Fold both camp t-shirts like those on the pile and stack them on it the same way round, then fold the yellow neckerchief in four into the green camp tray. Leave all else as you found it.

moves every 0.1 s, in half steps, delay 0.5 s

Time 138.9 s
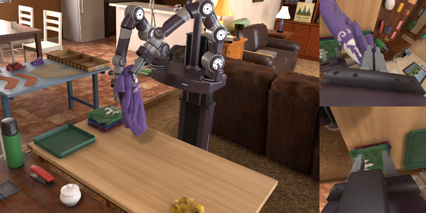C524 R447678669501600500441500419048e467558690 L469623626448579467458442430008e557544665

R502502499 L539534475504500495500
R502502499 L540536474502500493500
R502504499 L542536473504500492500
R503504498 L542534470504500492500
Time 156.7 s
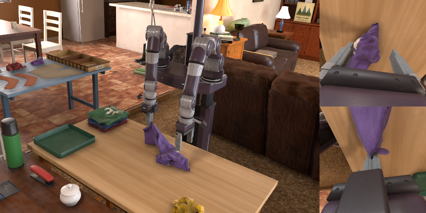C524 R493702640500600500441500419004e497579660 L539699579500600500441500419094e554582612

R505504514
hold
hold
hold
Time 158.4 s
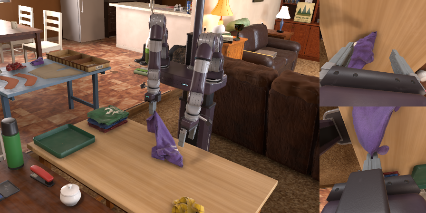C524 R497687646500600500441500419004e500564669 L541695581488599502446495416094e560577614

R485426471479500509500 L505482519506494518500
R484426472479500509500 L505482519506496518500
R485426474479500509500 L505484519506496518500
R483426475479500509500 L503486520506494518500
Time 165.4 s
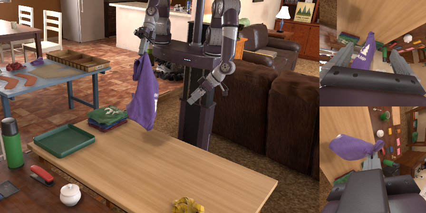C524 R480595623479576439448439441004e501504708 L545646599437576513474494404094e582537619

R504512505 L501498504
R502536506502500499500
R502550506
R502552506500500500500e496534485
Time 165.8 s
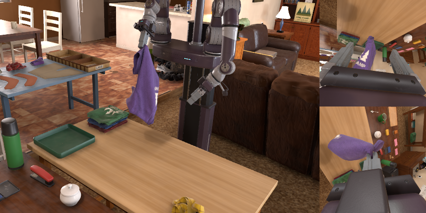C524 R479587623479576438448438441004e501500710 L545645599437576513474494404094e582537618

R502556509
R502552509
R502550509
R502548506
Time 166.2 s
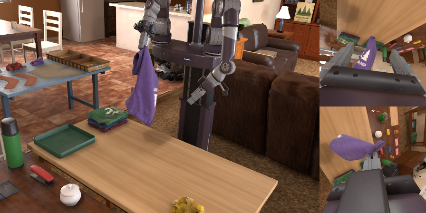C524 R479591623480577439448439440004e501501710 L545645599437576513474494404094e582537618

R501546504
R500516503
R500478503
R501460504
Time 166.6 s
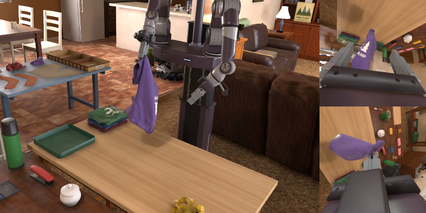C524 R480603623480576439448439441004e501510707 L545645599437576513474494404094e582537619

R500458503
R500456503
R498456501
R500456500
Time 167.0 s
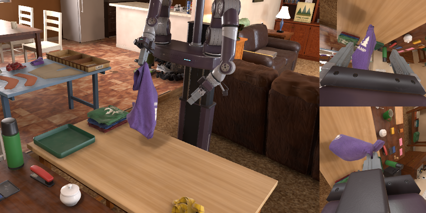C524 R480609623480576439448438441004e501519708 L545645599437576513474494404094e582537619

R500456500
R498456501
R497456500498500501500
R496454501
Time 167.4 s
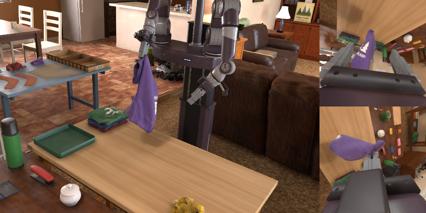C524 R480600623480576439448438441004e501510708 L545646599437576513474494404094e582538619

R497454502500500500500
R500482503
R501524504
R502546503
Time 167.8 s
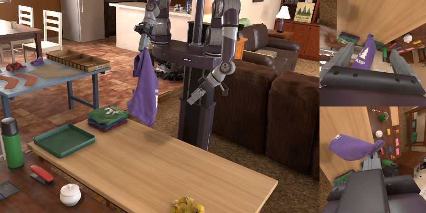C524 R480591623479576439448438441004e501502709 L545646599437576513474494404094e582537619

R502552503499500498500
R502554506
R500550507500500500500e496526478 L499496506500500500500e499490483
R500548507 L499496506
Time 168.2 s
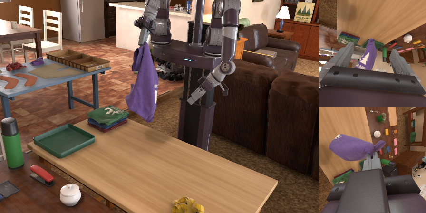C524 R480587623480577439448439440004e502501713 L545645599437576513474494404094e582537619

R502558503
R502566503
R502554509
R500510510e503520510
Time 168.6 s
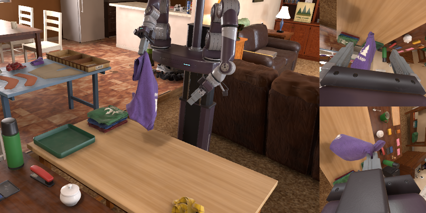C524 R479599624479576439448439441004e501509709 L545645599437577512474494404094e582538620

R499472506e502484509
R500460503e500466503
R500460500e499462498 Le500502500
R500460500e498464501
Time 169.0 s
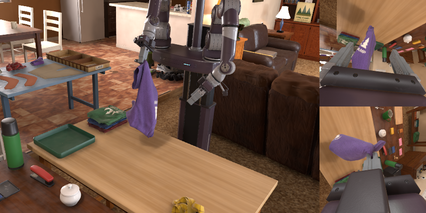C524 R480610622480576438448438441004e501515706 L545646599437576513474494404094e582537619

R501460502e500466503 Le500502507
R500458503
R501458504
R498458501
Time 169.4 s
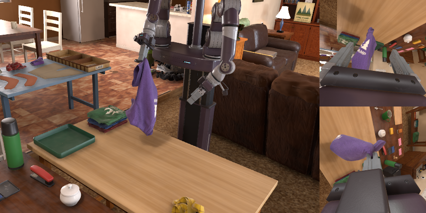C524 R480604623480576438448438441004e501513707 L545645599437576513474495404094e582537617

R497460500498500501500
R496458498
R496456501e505492524 Le501500502
R497460502
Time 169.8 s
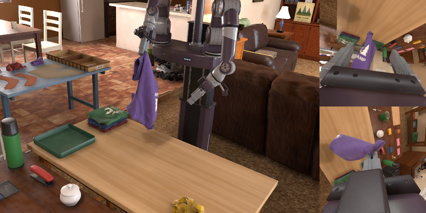C524 R480596623480576439448438441004e501505708 L545646599437576513474494404094e582537618

R505472506
hold
hold
hold
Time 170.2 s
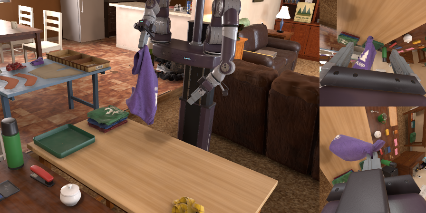C524 R479588623479576438448438441004e501500710 L545645599437576513474494404094e582537618

R498498501
hold
hold
hold
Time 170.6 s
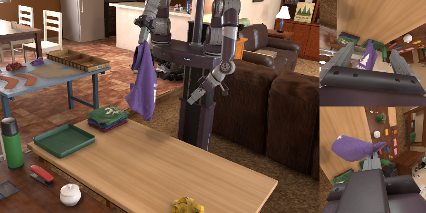C524 R480584623480577439448439440004e502500714 L545645599437576512474494404094e582537619

hold
hold
hold
hold
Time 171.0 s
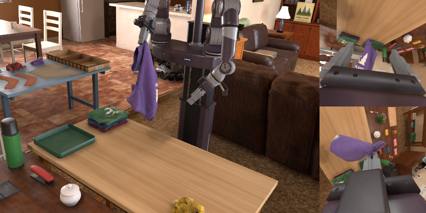C524 R480584623480577439448439440004e502500713 L545646599437576513474494404094e582537619

hold
hold
hold
hold
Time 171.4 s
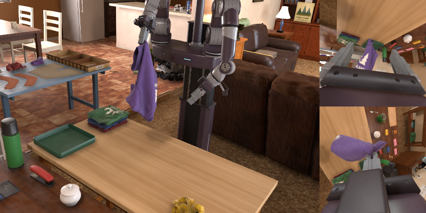C524 R480584623480577439448439440004e502500713 L545646599437576513474494404094e582537619

hold
hold
hold
hold
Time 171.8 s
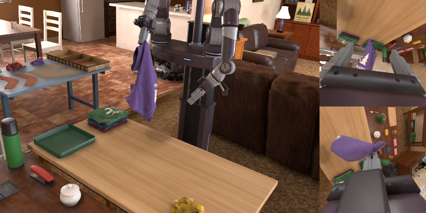C524 R480584623480577439448439440004e502500713 L545646599437576513474494404094e582537619

hold
hold
hold
hold
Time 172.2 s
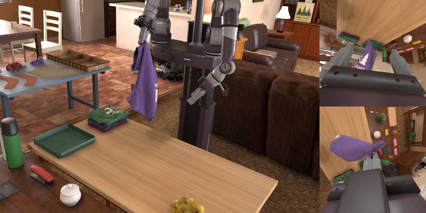C524 R480584623480577439448439440004e502500713 L545646599437576513474494404094e582537619

hold
hold
hold
hold
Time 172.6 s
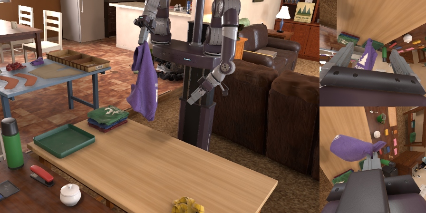C524 R480584623480577439448439440004e502500713 L545646599437576513474494404094e582537619

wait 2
R499498506497512492500 L500488503
R499498506492522483500 L500478503
R501496504493524480500 L500474503
R501496504493524480500 L498474501
R500498503493524480500 L500476503
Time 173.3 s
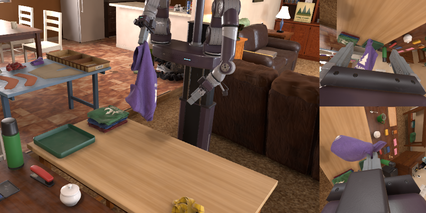C524 R480584623480577439448439440004e502500713 L545646599437576513474494404094e582537619

R500498503493524480500 L500476503
R500498503493524480500 L498476501
R501498504493526480500 L498476501
R501498504494526479500 L498476501
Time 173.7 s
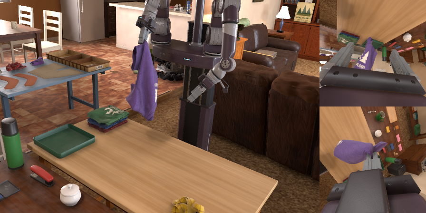C524 R480584623480577439433444452004e502500713 L545641599437577512474494404094e582535620

R501498504494524479500 L497476502
R500498503493524480500 L497476502
R500498503493524480500 L498476501
R501498504493524480500 L500476503
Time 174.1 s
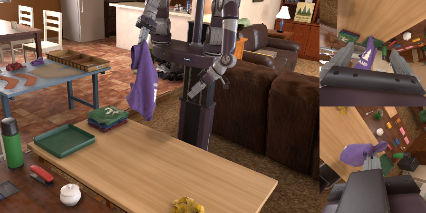C524 R480584623480576439417453469004e502500713 L544637598437577512474494404094e582531623

R501498504493524480500 L500476503
R501498504494524482500 L498474501
R500498503495524481500 L498474501
R500498503494524479500 L500476503
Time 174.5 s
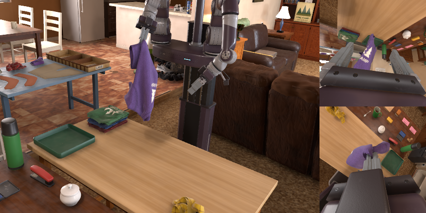C524 R480584623480576439407466488004e502500713 L544632598437577512474494404094e581528625

R499498506493524480500 L500476503
R499498506493524480500 L498476501
R501498504493526480500 L498476501
R500498503493526480500 L500476503
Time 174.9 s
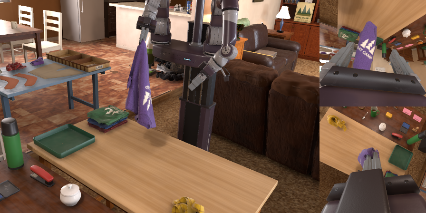C524 R480584623480577439402482509004e502500713 L544626598437576512474494404094e581524629

R500498503493524480500 L498476501
R500498503493524480500 L498476501
R500498503494522482500 L498478501
R501498504497514490500 L500486503
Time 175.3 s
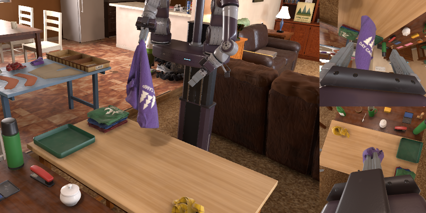C524 R480584623480577439404496526004e502500714 L544622597437576512474494404094e581521631

hold
hold
L500498503
hold
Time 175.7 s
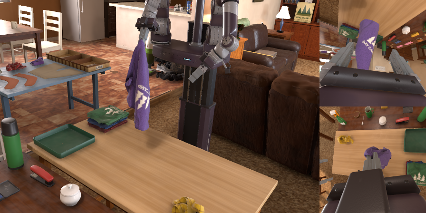C524 R480584623480576439411511543004e502500713 L543617597437576512474494404094e581519633

hold
hold
L498498501
hold
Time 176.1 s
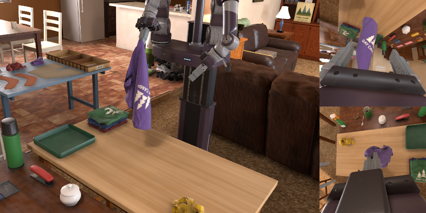C524 R480584623479577439413514547004e502500713 L543616597437576513474494404094e581518634

hold
hold
R500498503499500498500
hold
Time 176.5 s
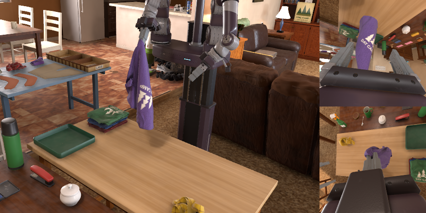C524 R480584623479577439413514547004e502500713 L543616597437576513474494404094e581518634

hold
hold
hold
R501498504497510492500 L500504503
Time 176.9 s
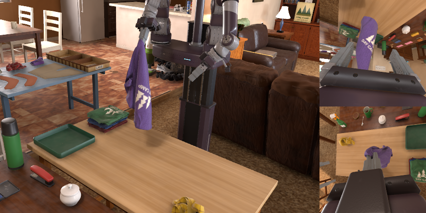C524 R480584623480577439413514547004e502500713 L543616597437576513474494404094e581518634

R501498504495522484500 L500510503
R500498503493524480500 L500512503
R500498503493524480500 L501512504
R501498504493524480500 L501512504
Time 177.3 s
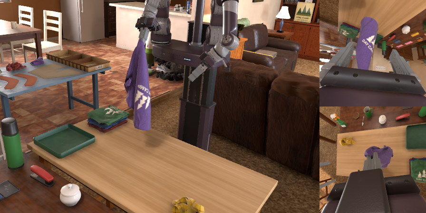C524 R480584623480577439413515547004e502500713 L543616597437576513474494404094e581518634

R501498504493524480500 L500510503
R500498503494524482500 L500510503
R500498503495524481500 L500512503
R500498503494524479500 L500512503
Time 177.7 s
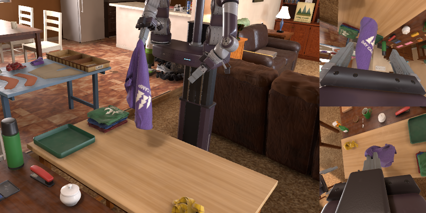C524 R480584623480576439425528560004e502500714 L543618597437576513474494404094e581520632

R500498503493524480500 L500512503
R499498506493524480500 L501512504
R499498506493524480500 L501512504
R501498504494524482500 L500510503
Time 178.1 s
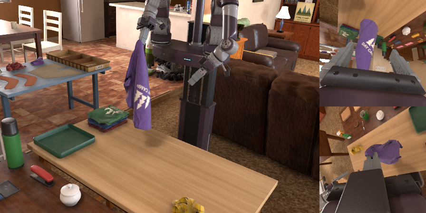C524 R480584623480576439440539569004e502500714 L543621597437576513474494404094e581521631

R500498503494524482500 L500510503
R500498503493524480500 L500512503
R500498503493524480500 L500512503
R501496504493524480500 L500512503
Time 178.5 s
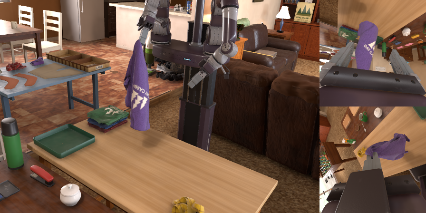C524 R480584623480577439461551576004e502500714 L543624597437576513474494404094e581523629

R501498504493524480500 L501512504
R499498506494524482500 L501512504
R498498504494524482500 L500510503
R500498503494524479500 L500510503
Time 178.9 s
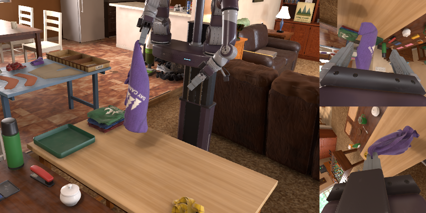C524 R480584623480576439483559579004e502500714 L543627597437576513474494404094e581525628

R500498503494526479500 L500512503
R500498503494526482500 L500512503
R501498504494524482500 L500512503
R501496504493522480500 L500512503
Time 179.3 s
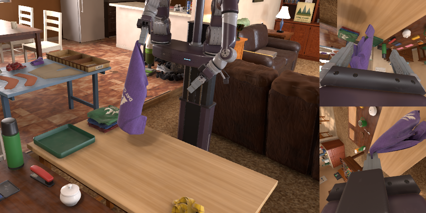C524 R480584623480576439510564576004e502501714 L543630597437576513474494404094e581527625

R501498504493524480500 L501510504
R498498504493524480500 L501510504
R498498504493524480500 L500512503
R501498504494524482500 L500512503
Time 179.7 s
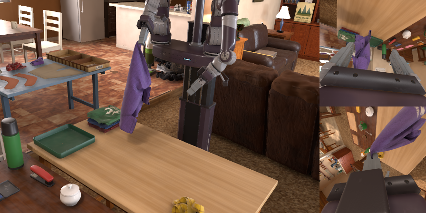C524 R480584623479577439531564570004e502501714 L543633597437576513474494404094e581529624

R501498504495524484500 L500510503
R500496503497514490500 L501506502
hold
R500498503499500498500
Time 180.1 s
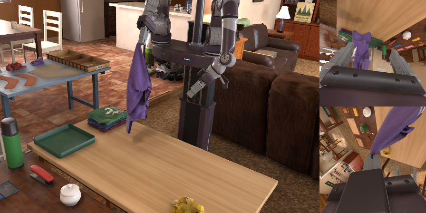C524 R480584623480576439552561559004e502501714 L543636597437576513474494404094e581531623

hold
hold
hold
hold
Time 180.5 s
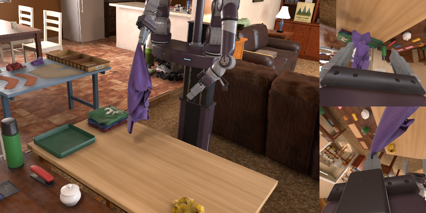C524 R480584623480577439566557550004e502502714 L543638597437576513474494404094e581533621

hold
hold
hold
hold
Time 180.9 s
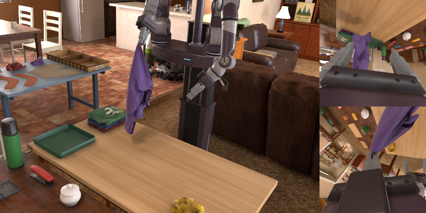C524 R480584623480577439566557550004e502501714 L543638597437576513474494404094e581533621

hold
hold
hold
hold
